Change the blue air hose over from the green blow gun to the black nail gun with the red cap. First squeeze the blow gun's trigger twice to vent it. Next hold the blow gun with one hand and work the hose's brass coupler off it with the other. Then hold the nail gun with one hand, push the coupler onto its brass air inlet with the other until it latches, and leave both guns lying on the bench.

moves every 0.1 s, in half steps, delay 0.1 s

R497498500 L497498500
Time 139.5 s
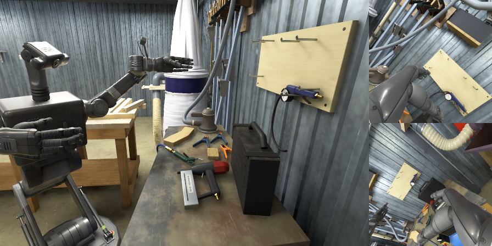C519 R416546374543503590589513457096t515488623i521606624m504606625r487607622l472604602e324604340 L500509485589509456455509411096t515512623i521394624m504394625r487393622l472396602e428528556

R497492500 L496492501
R496480501e492476499 L494478502e485470504
R494462502499500498500e484454502 L492460503499500498500e475444504
R492446503e481438505 L491446505e472424504
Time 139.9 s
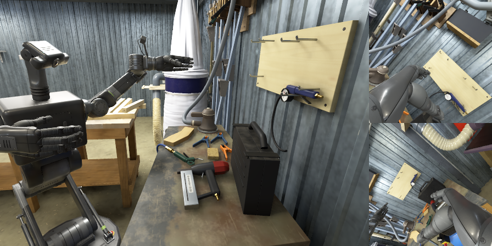C519 R416543375543503590589513457096t515488623i521606624m504606625r487607622l472604602e323602340 L499506485589509455455509411096t515512623i521394624m504394625r487393622l472396602e427527556

R494442502e485436504 L492442503e474422500
R497444500e489438506 L497444500500500500500e478424497
R499448498e491442505 L499448498e480428498
R500458497e491450507 L500458497e487438500
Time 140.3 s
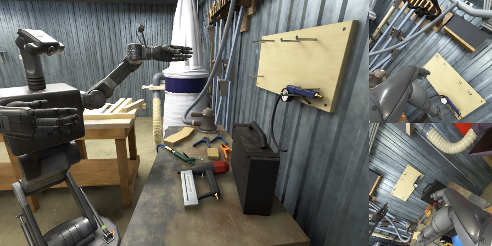C519 R415532375543503590589512457096t515488623i521606624m504606625r487607622l472604602e321589340 L498495486589508455455509411096t515512623i521394624m504394625r487393622l472396602e421511556

R500462500e491452507 L500460497e489442499
R500460500e491454507 L500458497e492444499
R499458498e492450506 L499456498e490442497
R500458497e492452506 L499456498e490442497
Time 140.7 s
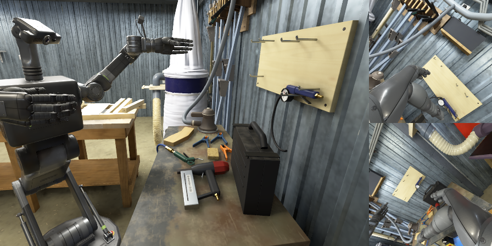C519 R415523375543503590589513457096t515488623i521606624m504606625r487607622l472604602e319579342 L499487486589508455455509411096t515512623i521394624m504394625r487393622l472396602e419499556

R500458497e492450506 L500458497e490440497
R500460497e492450506 L502460496501500502500e492440496
R500470497e488458507 L502468496e495444496
R500484497501500502500e489472506 Le496462498
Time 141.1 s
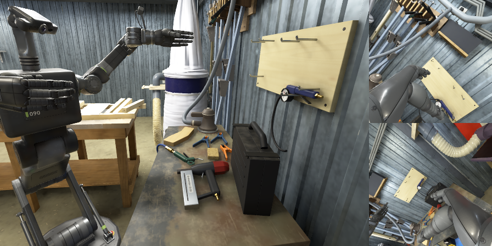C519 R415515375543503590589513457096t515488623i521606624m504606625r487607622l472604602e317569343 L499479485589509455455509411096t515512623i521394624m504394625r487393622l472396602e417487555

Re494488502
hold
hold
hold
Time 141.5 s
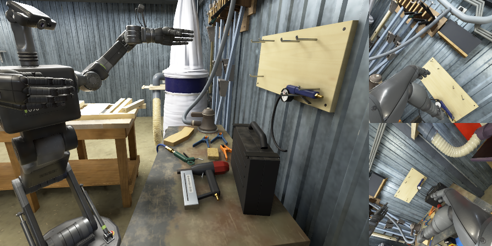C519 R416515375543503590589514457096t515488623i521606624m504606625r487607622l472604602e316566344 L499478485589509456455509411096t515512623i521394624m504394625r487393622l472396602e417482555

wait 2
L500500497500502500500
R499498498 L504506495497504502500
L505516491493508508500
L507526487487514513500
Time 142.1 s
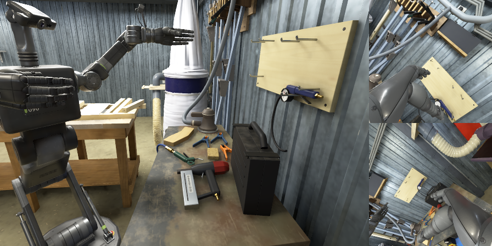C519 R415514375543503590589513457096t515488623i521606624m504606625r487607622l472604602e316566344 L500478485589509454454508412096t515512623i521394624m504394625r487393622l472396602e417483555

L510534480481518515500e511526514
L509542473476524518500e515532516
L509548465473528521500e519540518
L505552458467532523500e524554522
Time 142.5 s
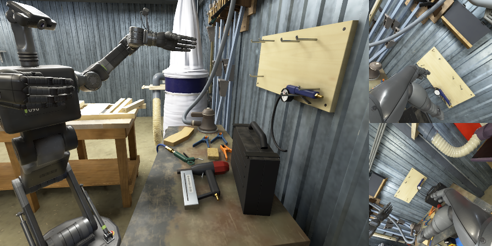C519 R416514374543503590589514457096t515488623i521606624m504606625r487607622l472604602e316566344 L501485480581512443444493418096t515512623i521394624m504394625r487393622l472396602e420488557

L499552450461536525500e526562520
L492550441454540528500e527570522
L482544435448544531500e528576519
L474538431441546531500e529586515
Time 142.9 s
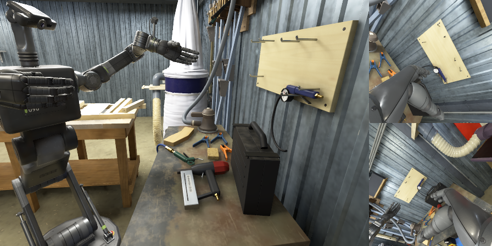C519 R416514375543503590589513457096t515488623i521606624m504606625r487607622l472604602e316566344 L501496470563506423430463439096t515512623i521394624m504394625r487393622l472396602e425499561

L466526427433550534500e530594512
L459508431427550534500e531600504
L452492436420552534500e530608497
L449474448416550535500
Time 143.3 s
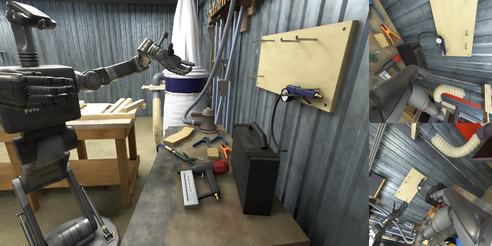C519 R416514375543503590589513457096t515488623i521606624m504606625r487607622l472604602e316566344 L494501456536478409430429489096t515512623i521394624m504394625r487393622l472396602e431517563

L449458461407552537500
L454444483403550538500e520618474
L462436504397548540500e517620464
L476436528395546541500
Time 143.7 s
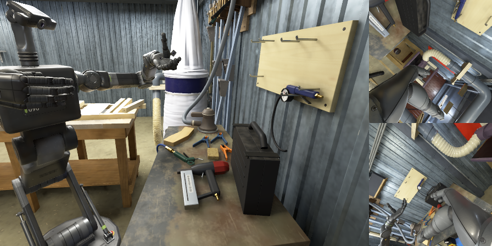C519 R416514375543503590589514457096t515488623i521606624m504606625r487607622l472604602e316566344 L484492449518432429458429556096t515512623i521394624m504394625r487393622l472396602e436540560

L491440550391544542500
L508454572389538543500e504616434
L523474586387536547500e498614423
L540502593388532549500e492604418
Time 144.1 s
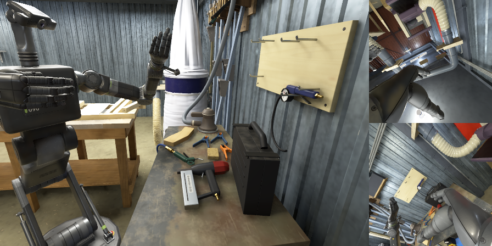C519 R416514374543503590589513457096t515488623i521606624m504606625r487607622l472604602e316566344 L483479460531406486496484599096t515512623i521394624m504394625r487393622l472396602e438563549

L552532594387530550500e486600407
L559566586389526553500e481590404
L562596571393524555500e477582399
L561620552399520559500e472574395
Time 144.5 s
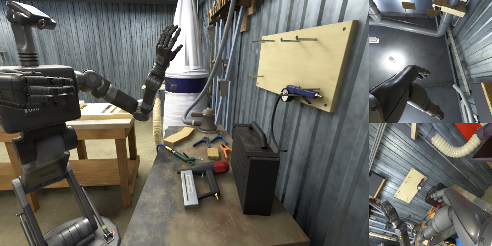C519 R416514374543503590589513457096t515488623i521606624m504606625r487607622l472604602e316566344 L494486481564435541508559580096t515512623i521394624m504394625r487393622l472396602e435583532

L555642528401518562500e468564391
L541656501408516564500e464552391
L526664478415514563500e462542395
L509666460419512565500e459534398
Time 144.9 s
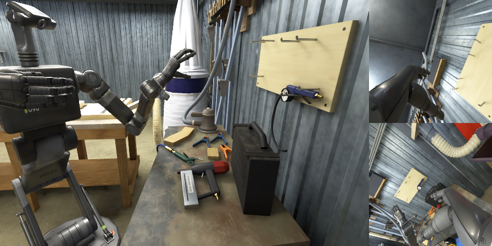C519 R416514374543503590589514457096t515488623i521606624m504606625r487607622l472604602e316566344 L507516488584502554481595526096t515512623i521394624m504394625r487393622l472396602e429596512

L495662451425510566500e459526408
L482654451429506565500e462518418
L474648460434502564500e464512431
L470636475439496562500e468508446
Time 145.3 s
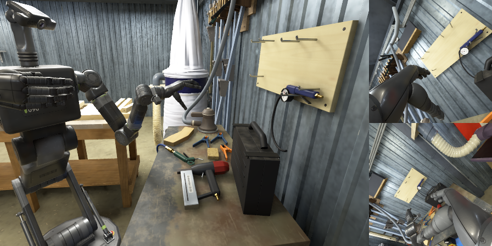C519 R416515374543503590589514457096t515488623i521606624m504606625r487607622l472604602e316566344 L507552478572562530441578481096t515512623i521394624m504394625r487393622l472396602e420602494

L469624496444492559500e476506463
L471610512451486554500e483504478
L473590524459484545500e489504489
L476570528467484536500e492502496
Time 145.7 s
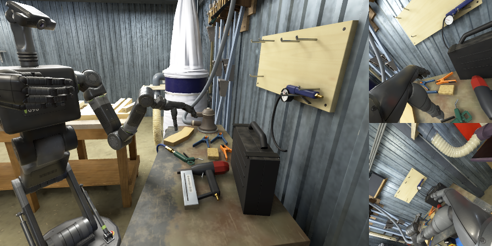C519 R416515374543503590589514457096t515488623i521606624m504606625r487607622l472604602e316566344 L499579474540592501419536454096t515512623i521394624m504394625r487393622l472396602e415603486

L481556528474484528500e496502501
L486540524480488523500e498500504
L486530518485490517500e500500503
L491518515490494510500e500502503
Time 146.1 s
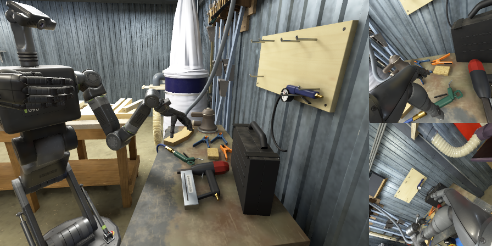C519 R416514374543503590589514457096t515488623i521606624m504606625r487607622l472604602e316566344 L495592479520597485420507441096t515512623i521394624m504394625r487393622l472396602e413604485

L493510508495496506500
hold
hold
hold
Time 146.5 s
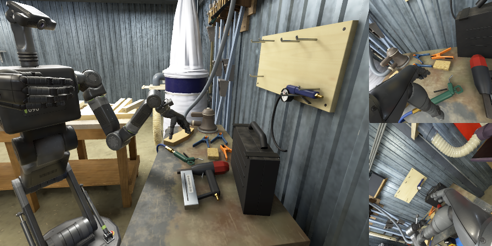C519 R416514374543503590589514457096t515488623i521606624m504606625r487607622l472604602e316566344 L493595480515597481421500438096t515512623i521394624m504394625r487393622l472396602e413604485

hold
hold
L498496504
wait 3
L498506501t500495501i500505501m500506500r500506500l500504502
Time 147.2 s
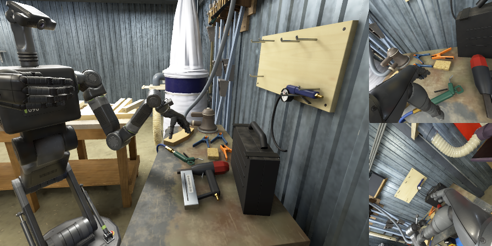C519 R416514374543503590589514457096t515488623i521606624m504606625r487607622l472604602e316566344 L493594480515597481421500438096t515512623i521394624m504394625r487393622l472396602e413604486

L498516501t500489501i500511501m500511500r500511500l500508504
L498524501t500489501i500512501m500512500r500512500l500508504
L498524501t500487500i500512500m500512500r500512500
L498522501t500488500i500511500m500512500r500512500l501506503
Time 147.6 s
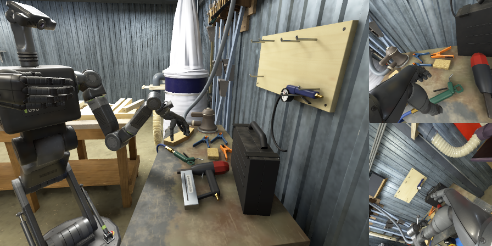C519 R416514374543503590589514457096t515488623i521606624m504606625r487607622l472604602e316566344 L493598480515597481421500438080t515501624i521407626m504405625r488405622l472403606e411605486

L498522501t500488500i500511500m500512500r500512500l501510503
L498522501t500487500i500511500m500512500r500512500l500514502
L498522501t500489500i500511500m500512500r500512500l500514501
L498522501t500490500i500512500m500512500r500512500l500511500e488506514
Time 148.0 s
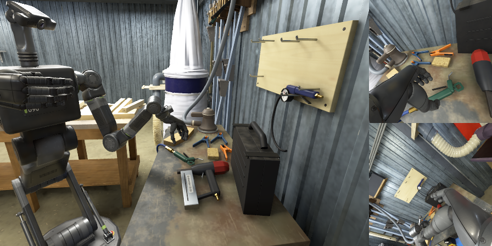C519 R416514374543503590589514457096t515488623i521606624m504606625r487607622l472604602e316566344 L493603480515597481421500438050t515485624i521421626m504421625r488421622l473417610e408607487

L498522501498498501500t500492500i500506500m500505500r500505500l500505500e490508523
L498522501t500498500i500504500m500504500r500504500l500504500e492506526
L498522501t500497500l500504500e491506525
L498522501t501491498i500507499m500504499e491508525
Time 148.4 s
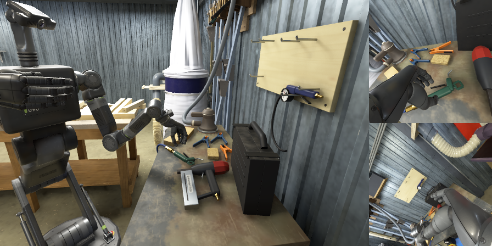C519 R416514374543503590589514457096t515488623i521606624m504606625r487607622l472604602e316566344 L493608480515597481422499437033t515478625i521430626m504429625r488429622l472426609e406608490

L500522500t500499500i500501500m500501500l500501500e491506525
L500522500t500501500e491506525
L500520500e494506525
L498522501e494506525
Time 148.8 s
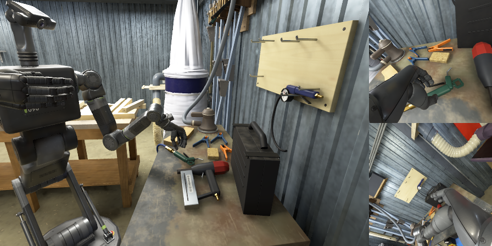C519 R416514374543503590589513457096t515488623i521606624m504606625r487607622l472604602e316566344 L493612480515597481422500437029t515475624i521432626m504431625r488430622l472428609e405609495

L498522501e493504523
Ll500501500e494502515
L498504501
hold
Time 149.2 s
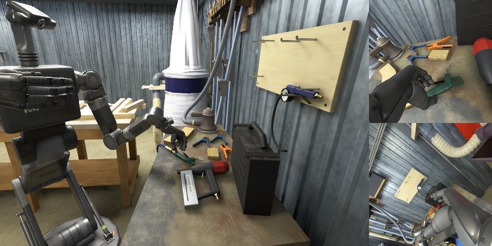C519 R416514374543503590589513457096t515488623i521606624m504606625r487607622l472604602e316566344 L493616480515597481422499437030t515476624i521431626m504431625r488430622l472428609e404610499

hold
L500508503499502498500e495502514
L498518504e491504525
L498526504e492504529
L498524501e492502526
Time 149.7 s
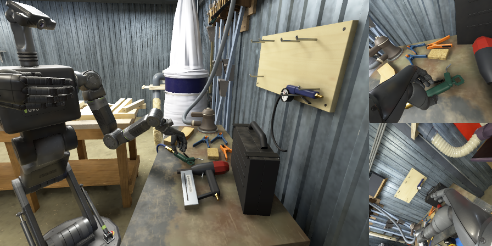C519 R416515374543503590589514457096t515488623i521606624m504606625r487607622l472604602e316566344 L493619481515597480421500438030t515476624i521431626m504431625r488430622l472428609e403610502

L498524501e497500525
L498522501e496500524
hold
hold
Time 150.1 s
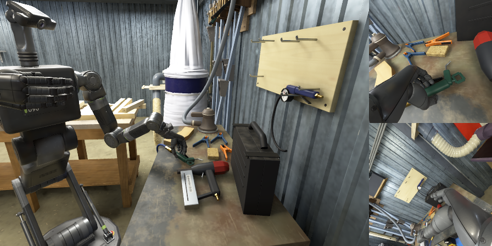C519 R416514374543503590589513457096t515488623i521606624m504606625r487607622l472604602e316566344 L493623481515597480421500438030t515476624i521431626m504431625r488430622l472428609e402610507

L498502501m500499500
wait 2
Lt500498500i500503499r500502500l500502500
Lt500496500i500506499r500505500l500505500
Lt500496500i500501500r500505500
Lt500496500r500500499l500505500
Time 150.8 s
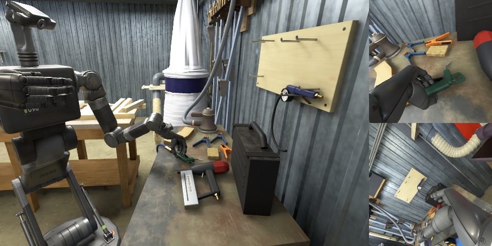C519 R415514374543503590589513457096t515488623i521606624m504606625r487607622l472604602e316566344 L493623481515597480421500438027t515474624i521432625m504432625r488432622l472431609e402610507

Lt500496500i500499500r500499500l500502500
L497500500500500500500l500500499
Lt501481494i500512497m500504499r500502499l501503499
Lt505460480i499524491m500512496r500507498
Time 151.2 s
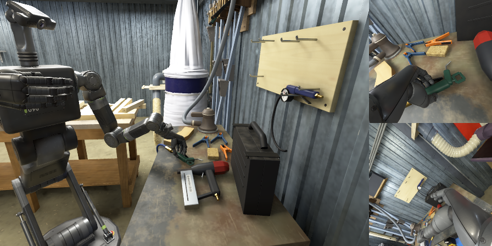C519 R415514374543503590589513457096t515488623i521606624m504606625r487607622l472604602e316566344 L493623481516597481421500438024t515470624i521432625m504431625r487431622l472432609e402610507

L500500500t509447461i499534484m500518492r501510497l501504500
Lt509448463m500517493r501508498l500504500
Lt508448463i499534484m501518493r501508498l500504499
Li500535484l500505499
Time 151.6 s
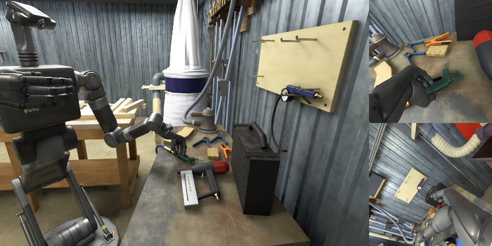C519 R415514374543503590589513457096t515488623i521606624m504606625r487607622l472604602e316566344 L493623481515597481421500439019t517467623i520433625m503433624r488434621l472435609e402610507

hold
Lt506450465i499533485m501516493l501503500
Lt506451466m500498499
Lm500482500
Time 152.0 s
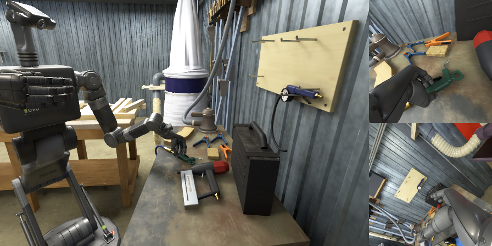C519 R415514374543503590589513457096t515488623i521606624m504606625r487607622l472604602e316566344 L493624481516597481421500439019t517467624i521433625m504434624r488435621l472436609e401611507

Lt506451467m500481500
Lt505453468m501479501l500504499
Li499536484m501475501r501509497
Lm500473501
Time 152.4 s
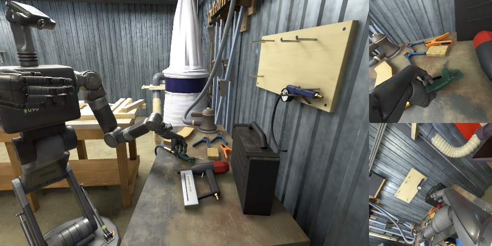C519 R415514374543503590589513457096t515488623i521606624m504606625r487607622l472604602e316566344 L493623481516597481421501438024t518465623i521431626m505421624r487433622l472434609e401610507

Lt505455469m499473499
Lm497473498
hold
hold
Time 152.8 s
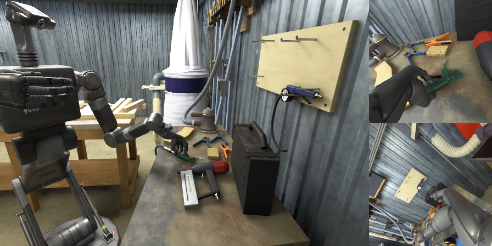C519 R415514374543503590589513457096t515488623i521606624m504606625r487607622l472604602e316566344 L493623481516597481421500438029t518464622i521430626m504410624r488432622l472434609e401611507

hold
Lt498496500i500503500m501506501r500501500l501502500
Lt497503502m501512501
Lm502512501
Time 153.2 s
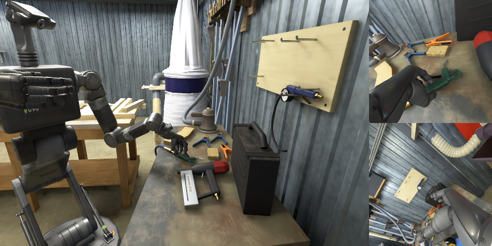C519 R415514374543503590589513457096t515488623i521606624m504606625r487607622l472604602e316566344 L493623481516597481421501438028t518465623i521429626m502416625r488431622l472433609e402610507

Lm501509501l500502500
Lt499500500i500504499m501509501
Lm500510501
Li500504499m500504500l500500499
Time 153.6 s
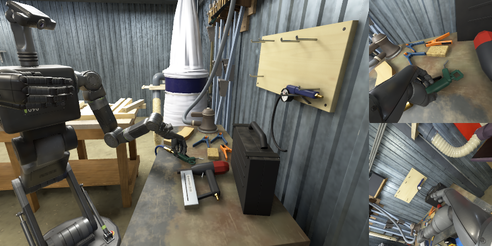C519 R415514374543503590589513457096t515488623i521606624m504606625r487607622l472604602e316566344 L493623481516597481421501438023t515469625i521430626m504431625r488432622l473435610e402610507

Lt502475490i500515496m500502498r500504499
Lt506454474i499527490m500508495r500507498l500501500
Lt510444458i499535484m501513494r501509497l500502500
Lt510446460m501514494l500503500
Li500536483l500504499
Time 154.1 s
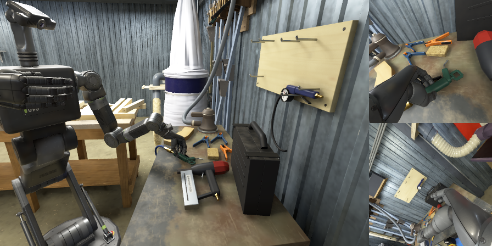C519 R415514374543503590589513457096t515488623i521606624m504606625r487607622l472604602e316566344 L493623481516597481421500438019t515466624i520431626m504432624r487433622l473434609e402610507

Lm500515494
Lr500509497l500502500
Lt508448461i500536484m500514494
Lt507449463i500535485
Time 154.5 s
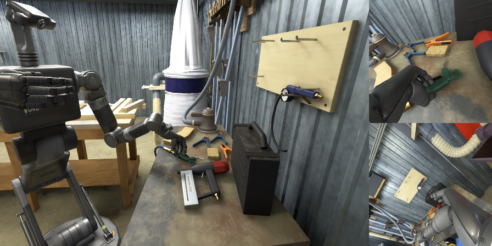C519 R415514374543503590589513457096t515488623i521606624m504606625r487607622l472604602e316566344 L493623481516597481421500439019t517465624i520431626m504432624r488434621l473436609e402611507

Lm500485500
Li500535484m501481500
Lm502480500
Lt507451464i500538483m502477500
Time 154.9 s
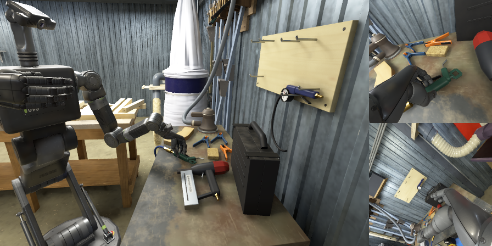C519 R415514374543503590589513457096t515488623i521606624m504606625r487607622l472604602e316566344 L493623481516597481421500439021t516464623i520429626m504425623r487433622l472434609e401610507

Lt507452465m501474500r501511497
Lm499473500l500504499
Lt506453466i499540483m498473499
hold
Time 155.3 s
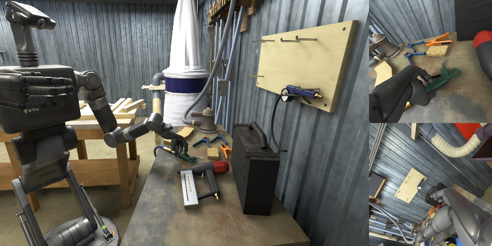C519 R415514374543503590589513457096t515488623i521606624m504606625r487607622l472604602e316566344 L493623481516597481421501438027t517461623i520427626m505412624r487431622l473433609e401610507

hold
hold
hold
Lt500481492i500522495m500505502r500504499l499503500
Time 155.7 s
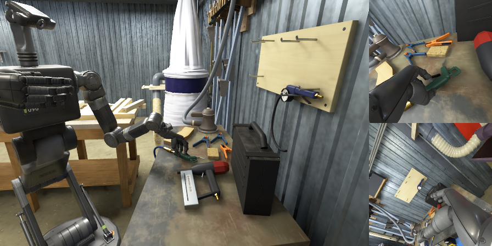C519 R415514374543503590589513457096t515488623i521606624m504606625r487607622l472604602e316566344 L493623481516597481421501438029t518459622i521424626m504404624r487429623l473434609e402610507

Lt497507503i500505499m500507502l499505500
Lm500506502
Lm500505501l500499500
Lt498502500m500504501
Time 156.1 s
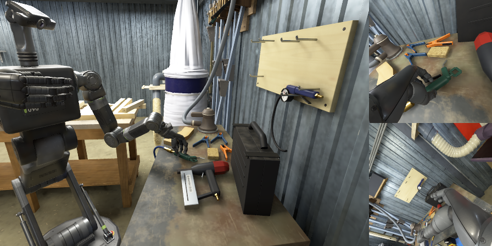C519 R415514374543503590589513457096t515488623i521606624m504606625r487607622l472604602e316566344 L493622481517597482422502438030t517464624i521424626m504415624r487430623l473437609e402610507

Li500503499m500504501
Lm500504501
Lt500501500m500504501
Lt500501500i500501500m500503501
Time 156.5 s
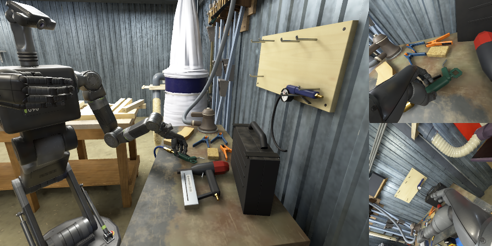C519 R415514374543503590589513457096t515488623i521606624m504606625r487607622l472604602e316566344 L493623481516597481421501438027t515466624i521426625m504423624r487431622l473435609e402610507

Lm500503501
Lt500501500m500504501
Lm500504501
Lm500505500
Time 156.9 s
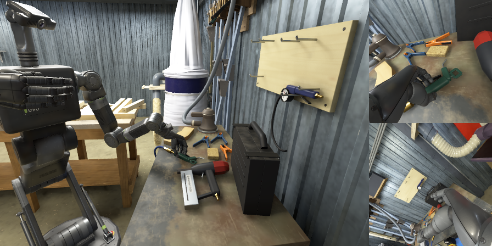C519 R415514374543503590589513457096t515488623i521606624m504606625r487607622l472604602e316566344 L493623481516597481421501438025t515468624i521426626m504428625r487432622l473435609e402610507

Lt501486496i500508499m500503499r501502499l500496500
Lt505464482i499520494m500509496r501504499
Lt509449464i499531488m500515493r501507498
Lt509448461i499533487m501517493r501510497l500503500
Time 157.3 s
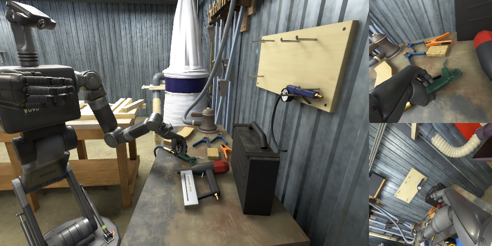C519 R415514374543503590589513457096t515488623i521606624m504606625r487607622l472604602e316566344 L493623481515597481421500438021t515465624i521429625m504430625r488432622l473432609e402610507

Lm501518493l500503500
Lr501511497l500503500
Li501534486m501519492
Ll500499500
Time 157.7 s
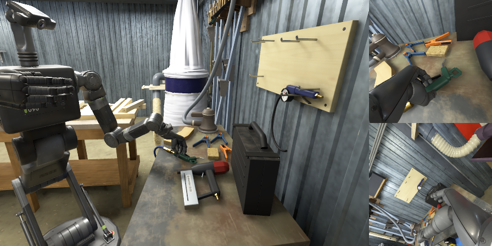C519 R415514374543503590589513457096t515488623i521606624m504606625r487607622l472604602e316566344 L493623481516597481421500439019t516463623i518428625m504430625r488433622l473434609e402610507

hold
hold
Li496533486m499518493r500510497l499501500
hold
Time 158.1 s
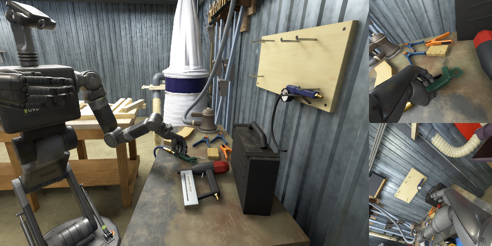C519 R415514374543503590589513457096t515488623i521606624m504606625r487607622l472604602e316566344 L493624481515597481421500438019t519464623i524429625m506431625r488433622l473433609e401611507

hold
hold
hold
Lt506450462
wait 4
Ri501500500r500492501l500499501
Ri502500500m501500500r500462496l502480507
